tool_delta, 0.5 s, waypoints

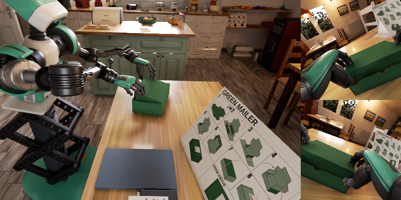R -59 486 862, 41 89 20, 90 -36 -23, 52, tips 15 14 124, 21 78 126, 4 83 126, -13 80 122, -27 81 109. L -9 487 1044, 26 89 -38, -91 36 21, 46, tips 15 -17 125, 21 -74 126, 5 -82 126, -13 -79 122, -28 -73 109. Base. Camera 1400, 1 52 85, 100 -3 0

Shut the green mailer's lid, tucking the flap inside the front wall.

R490484516506485484505t500497500i500505500m500500499r500504500l500504500 L490517516494485515512t500505500i500492500m499495499r500496500l500488500 B500500500
